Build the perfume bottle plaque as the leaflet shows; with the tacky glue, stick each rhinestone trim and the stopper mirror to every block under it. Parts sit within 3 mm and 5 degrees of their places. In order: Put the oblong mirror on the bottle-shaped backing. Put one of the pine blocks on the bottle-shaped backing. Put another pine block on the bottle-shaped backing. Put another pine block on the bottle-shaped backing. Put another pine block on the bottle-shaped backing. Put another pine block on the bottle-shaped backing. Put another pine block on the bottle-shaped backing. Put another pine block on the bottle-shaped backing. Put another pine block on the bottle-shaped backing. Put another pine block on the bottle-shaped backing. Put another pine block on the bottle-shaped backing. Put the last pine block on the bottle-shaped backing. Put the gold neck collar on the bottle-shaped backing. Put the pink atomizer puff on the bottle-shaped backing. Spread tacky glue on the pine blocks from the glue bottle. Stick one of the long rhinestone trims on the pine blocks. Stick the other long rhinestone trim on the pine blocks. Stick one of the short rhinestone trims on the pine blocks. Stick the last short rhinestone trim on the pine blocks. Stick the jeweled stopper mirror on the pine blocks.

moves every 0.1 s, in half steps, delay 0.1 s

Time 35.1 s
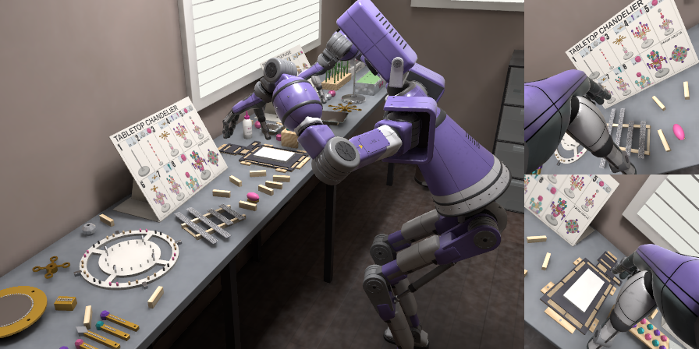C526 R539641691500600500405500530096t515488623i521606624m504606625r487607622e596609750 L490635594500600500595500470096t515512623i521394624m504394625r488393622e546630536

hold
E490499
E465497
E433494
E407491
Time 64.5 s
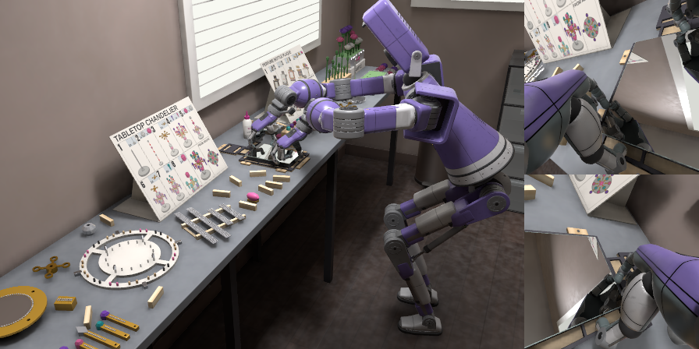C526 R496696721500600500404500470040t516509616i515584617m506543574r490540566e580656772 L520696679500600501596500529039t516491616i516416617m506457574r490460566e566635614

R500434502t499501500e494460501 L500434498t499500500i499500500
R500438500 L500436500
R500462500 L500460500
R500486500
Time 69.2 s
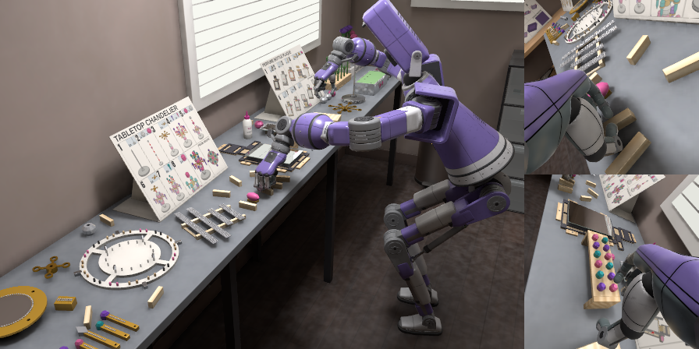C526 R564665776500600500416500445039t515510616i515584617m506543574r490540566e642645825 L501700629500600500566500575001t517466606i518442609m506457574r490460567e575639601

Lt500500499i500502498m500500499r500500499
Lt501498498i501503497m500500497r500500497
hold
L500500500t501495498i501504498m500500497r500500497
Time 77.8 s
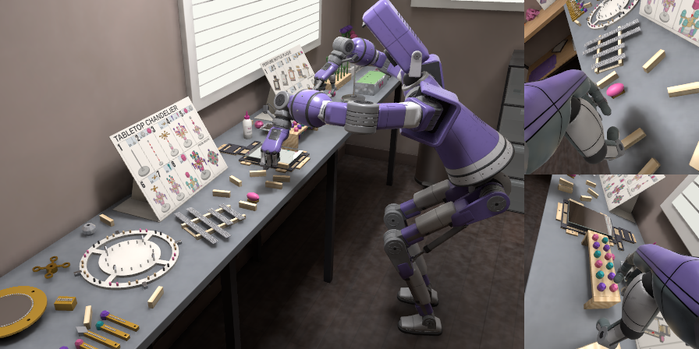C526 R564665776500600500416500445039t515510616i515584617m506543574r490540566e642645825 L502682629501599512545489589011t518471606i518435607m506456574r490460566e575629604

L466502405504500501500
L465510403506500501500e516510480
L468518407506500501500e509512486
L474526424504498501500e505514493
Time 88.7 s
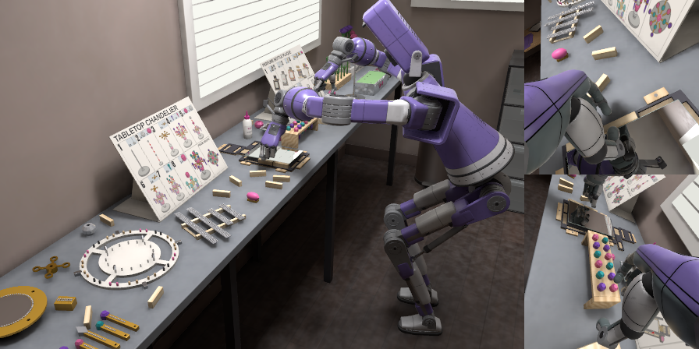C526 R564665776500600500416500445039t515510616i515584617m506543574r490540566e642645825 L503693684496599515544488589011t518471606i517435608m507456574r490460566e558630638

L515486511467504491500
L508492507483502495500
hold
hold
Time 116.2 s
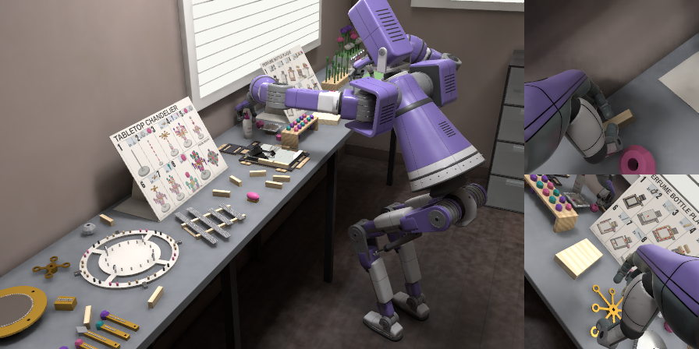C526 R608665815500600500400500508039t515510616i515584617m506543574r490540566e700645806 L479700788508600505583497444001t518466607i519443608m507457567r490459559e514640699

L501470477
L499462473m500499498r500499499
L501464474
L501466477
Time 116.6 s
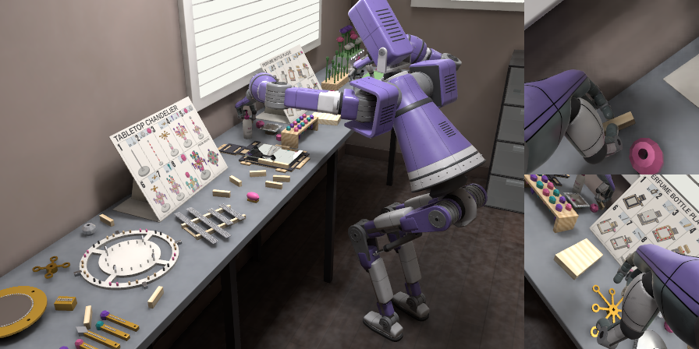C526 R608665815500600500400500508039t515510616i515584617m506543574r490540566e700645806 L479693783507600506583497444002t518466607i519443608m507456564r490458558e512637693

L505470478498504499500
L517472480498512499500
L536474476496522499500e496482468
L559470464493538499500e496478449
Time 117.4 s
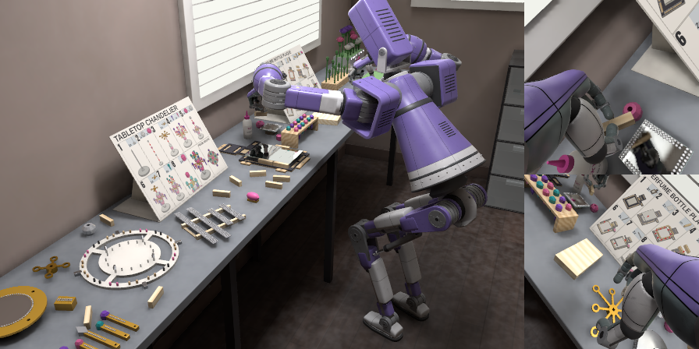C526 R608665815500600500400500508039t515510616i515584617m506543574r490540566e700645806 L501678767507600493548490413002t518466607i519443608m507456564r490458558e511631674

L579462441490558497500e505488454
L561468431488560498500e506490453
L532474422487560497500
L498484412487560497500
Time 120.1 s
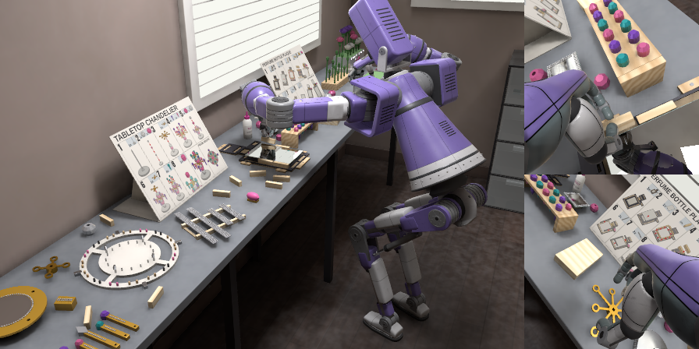C526 R608665815500600500400500508039t515510616i515584617m506543574r490540566e700645806 L502694725505593465459470414002t518466606i518443609m507456564r490458558e513640654

L500514497
L500512497499500502500
L498508499
L498506499
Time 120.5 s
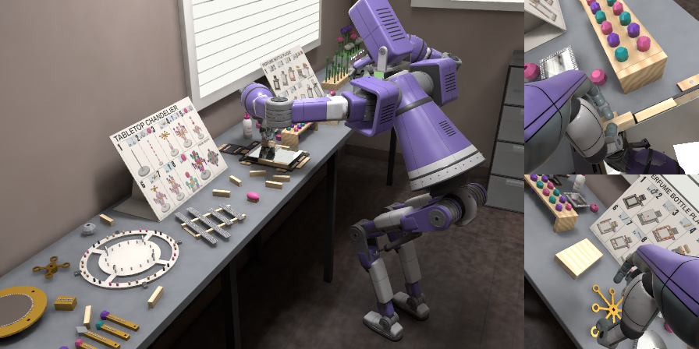C526 R608665815500600500400500508039t515510616i515584617m506543574r490540566e700645806 L502697724504593463459468415002t518466606i518443609m507456564r490458558e513640654

L500506500t500496498i501505497
hold
L503502500
hold
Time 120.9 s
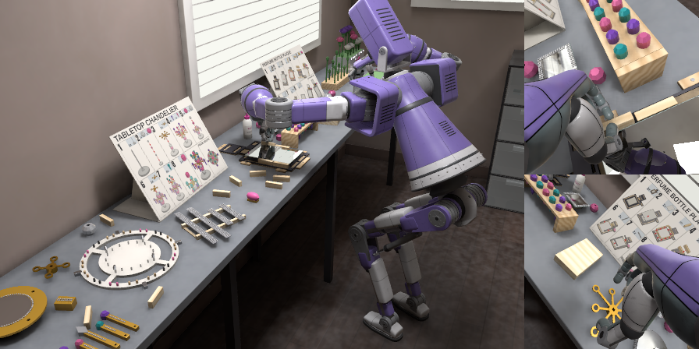C526 R608665815500600500400500508039t515510616i515584617m506543574r490540566e700645806 L502698724504593463459468415002t518466606i518443609m507456564r490458558e513641654

L501500498498500496500
L500502500496500492500
L499502502496500492500
L499502502499500492500
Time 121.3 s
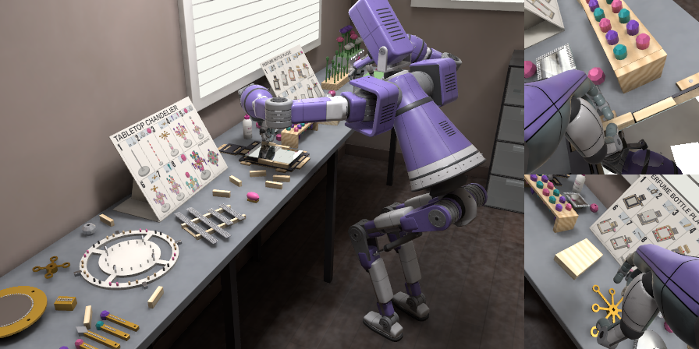C526 R608665815500600500400500508039t515510616i515584617m506543574r490540566e700645806 L502698724508592461458468415002t517466606i518443609m507456564r490458558e513641656

L499502502504500493500
L497502500508500491500
L497500497513500490500
L497500495519498490500
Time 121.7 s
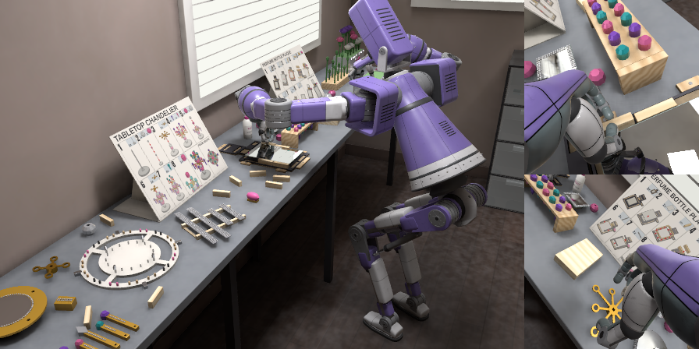C526 R608665815500600500400500508039t515510616i515584617m506543574r490540566e700645806 L502698724514593465456474414002t518466606i518443609m507456564r490458558e513642655

L497500495520498488500
L498500496519500490500
L500500497511500493500
hold
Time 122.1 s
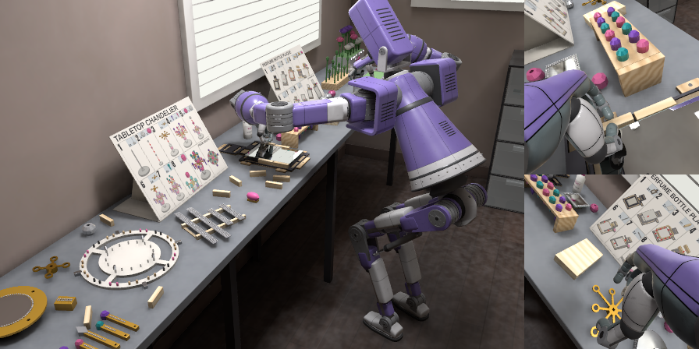C526 R608665815500600500400500508039t515510616i515584617m506543574r490540566e700645806 L502698724521595479455490411002t518466606i518443609m507456564r490458558e514643651

hold
Lt500497499i501504498
Lt500499499i500501499
Lt500501500i500499500
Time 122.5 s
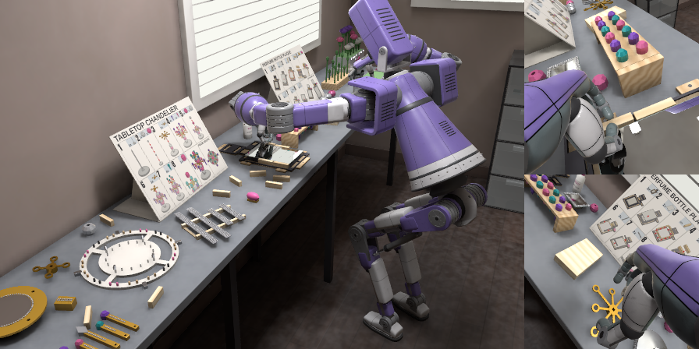C526 R608665815500600500400500508039t515510616i515584617m506543574r490540566e700645806 L502698724522595479455491411002t518466607i518443609m507456564r490458558e514643651

Lt500502500i500498500
Lt500503500i500498500
Lt500506500i499492499m500501504r500501503
Lt500504500m500500506r500501505
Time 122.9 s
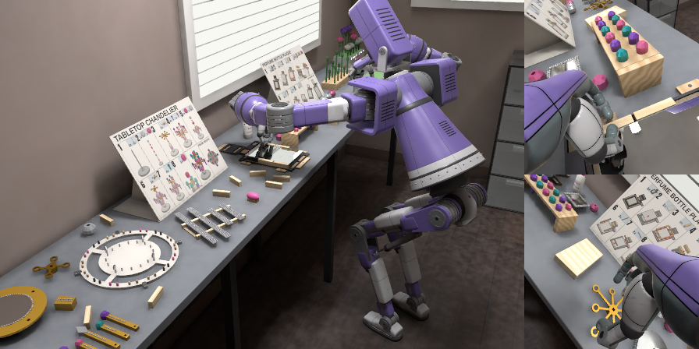C526 R608665815500600500400500508039t515510616i515584617m506543574r490540566e700645806 L502698724522595479455490411005t518469606i518441609m507456564r490458558e514643651

Lt500502500m500501507r500501506
Li500499500m500500506r500501505
L497488500
L496476499503500503500
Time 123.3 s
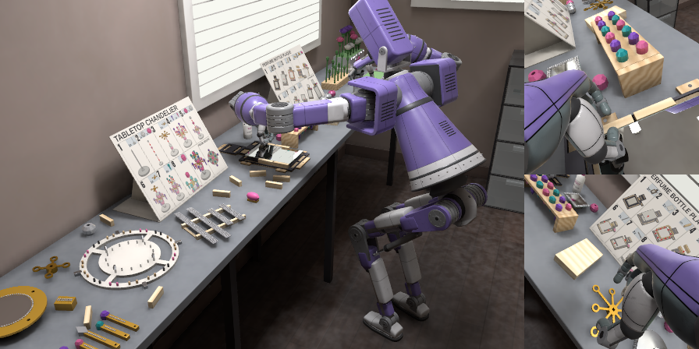C526 R608665815500600500400500508039t515510616i515584617m506543574r490540566e700645806 L502697724522595479455490411011t518472606i518435608m507457573r490460565e514643651

L491472495512502513500m500500501r500500501
L488476490523502522500
L485478490528502526500
L484480491526502525500
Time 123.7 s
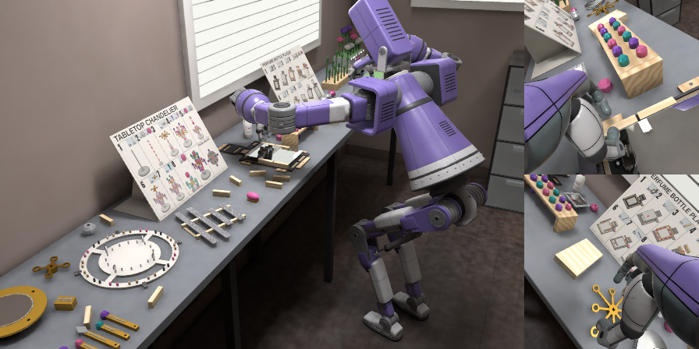C526 R608665815500600500400500508039t515510616i515584617m506543574r490540566e700645806 L499692723510599490455496411011t518472606i518435608m507457574r490460566e517642643

L490488494517500517500
hold
hold
hold
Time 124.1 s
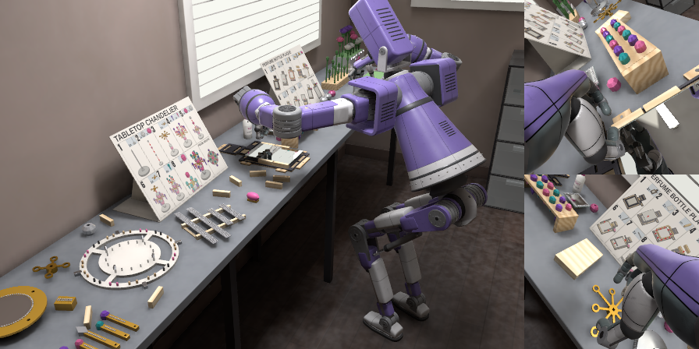C526 R608665815500600500400500508039t515510616i515584617m506543574r490540566e700645806 L497690722500600500455500411011t518472606i518435608m507457574r490460566e519642638

L500500500
L502496501
L512474510500492500500
L527448520500482500500
L544432532500476500500
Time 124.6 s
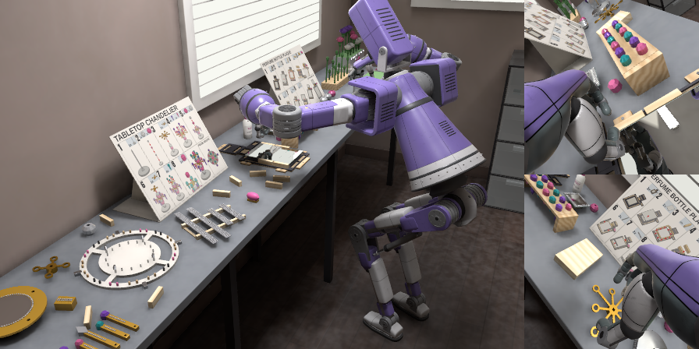C526 R608665815500600500400500508039t515510616i515584617m506543574r490540566e700645806 L499687724500600500459500409011t518472606i518435608m507457574r490460566e520642638

L557428541500472500500
L566432548500470500500
Re502500501 L568442550500470500500e492480519
L565450547501472498500e489478525
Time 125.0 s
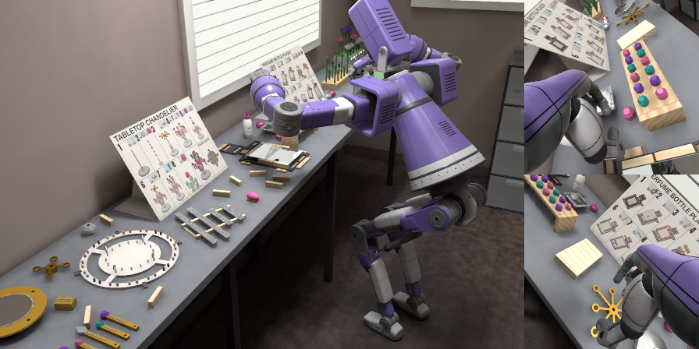C526 R608665815500600500400500508039t515510616i515584617m506543574r490540566e700644806 L514670735499600500482500402011t518472606i518435608m507457574r490460566e518638640

L554460538501478498500e489482525
L532480522501488498500e494488516
hold
L500500500
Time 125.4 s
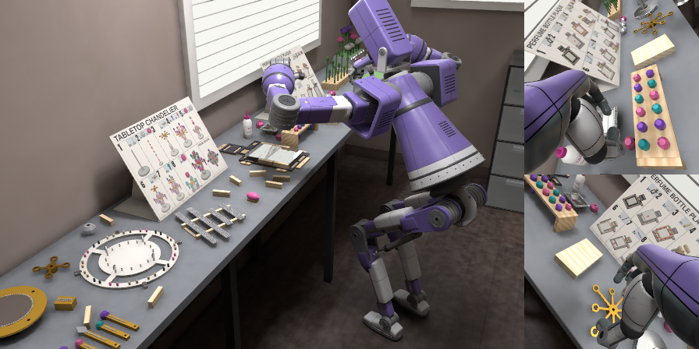C526 R608665815500600500400500508039t515510616i515584617m506543574r490540566e700644806 L521665740500600501492501400011t518472606i518435608m507457574r490460566e517635644

hold
hold
B499501501
B497504502
B494508504
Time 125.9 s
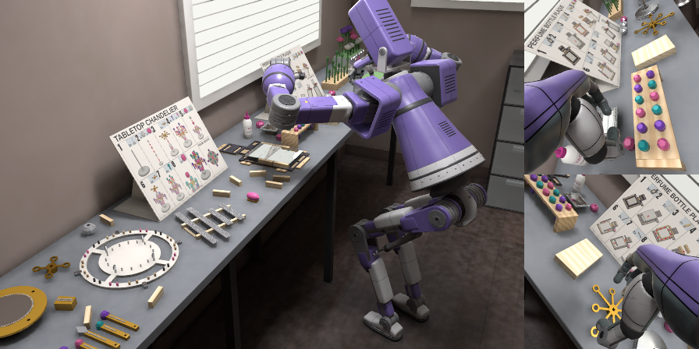C526 R608665815500600500400500508039t515510616i515584617m506543574r490540566e700644805 L521665739500600501492501400011t518472606i518435608m507457574r490460566e517636643

B492512505
B490515507
B488518508
B486521510
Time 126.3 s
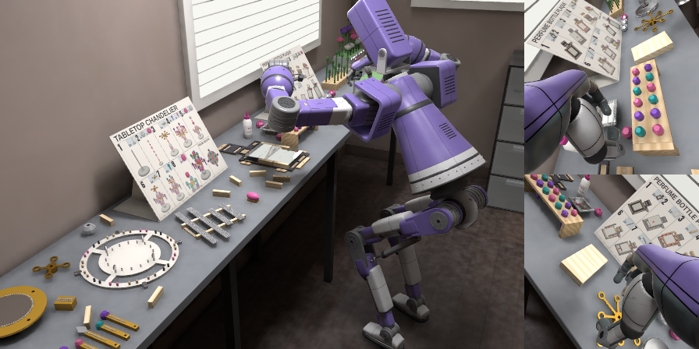C526 R604665807500600500400500506039t515510616i515584617m506543574r490540566e695644799 L518665731500600501494501400011t518472606i518435608m507457574r490460566e516636633

B484524511
B482527512
B481528513
B480530514
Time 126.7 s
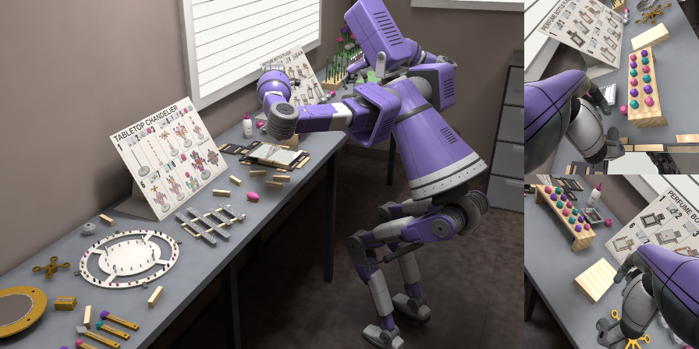C526 R596665793500600500400500502039t515510616i515584617m506543574r490540566e688644788 L513665714500600501497501400011t518472606i518435608m507457574r490460566e514636615

B479532514
B477534515
B475536517
B475537517
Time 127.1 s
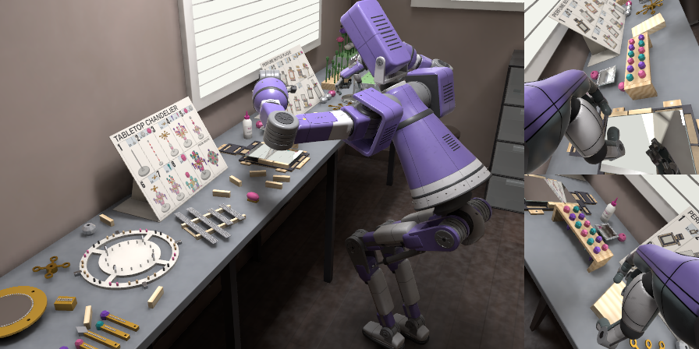C526 R586665772500600500400500497039t515510616i515584617m506543574r490540566e678644773 L507665688500600501503501400011t518472606i518435608m507457574r490460566e513636592

B475538517
B474538517
B473539518
B474539518
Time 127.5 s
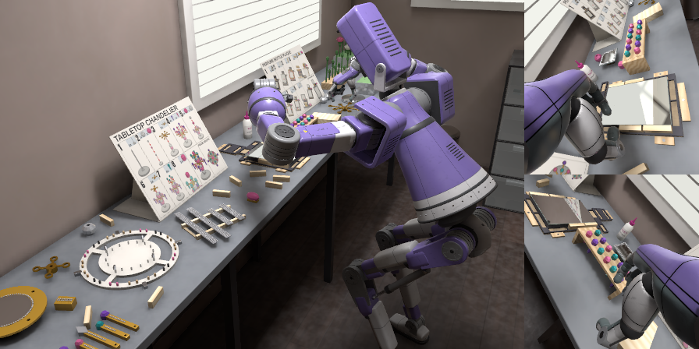C526 R577665752500600500400500493039t515510616i515584617m506543574r490540566e669644755 L503665665500600501507501400011t518472606i518435608m507457574r490460566e514636566

B474539518
B475537517
B475536517
B475536516
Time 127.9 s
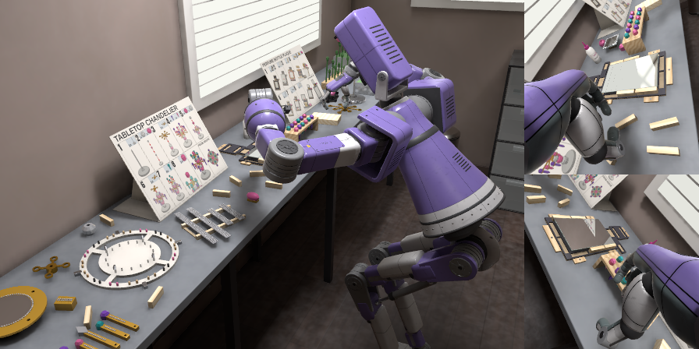C526 R569665730500600500401500487039t515510616i515584617m506543574r490540566e660644737 L499665638500600501513501401011t518472606i518435608m507457574r490460566e515636540

B477534515
B479532515
B480530514
B481528513
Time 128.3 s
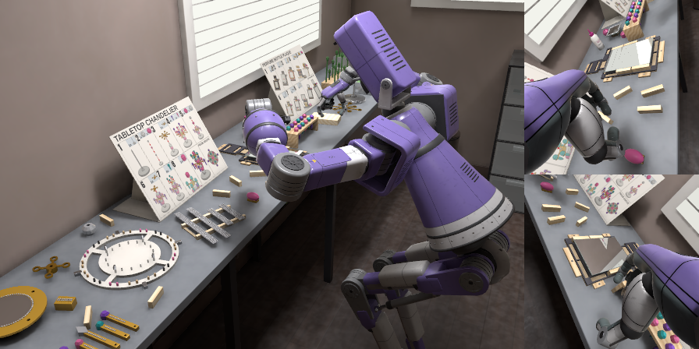C526 R562665707500600500402500482039t515510616i515584617m506543574r490540566e653644722 L497665612500600501518501402011t518472606i518435608m507457574r490460566e517636518

B482526512
B484523511
B487520509
B489517507
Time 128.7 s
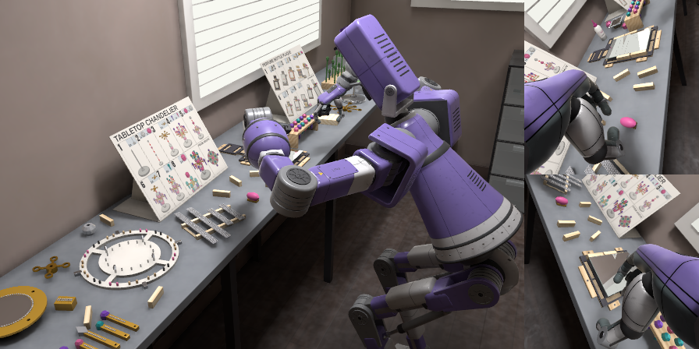C526 R559665693500600500402500479039t515510616i515584617m506543574r490540566e649644710 L496665597500600501521501402011t518472606i518435608m507457574r490460566e520636502

B491514506
B493510505
B495507503
B497504502
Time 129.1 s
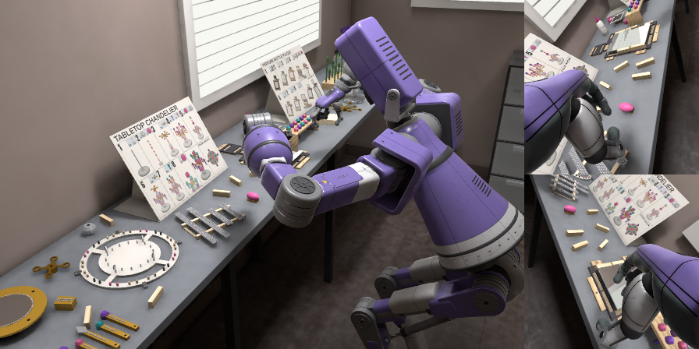C526 R557665685500600500403500477039t515510616i515584617m506543574r490540566e647644705 L496665588500600501522501403011t518472606i518435608m507457574r490460566e521636495

hold
hold
hold
R487506487500518500500t500505492i500495492
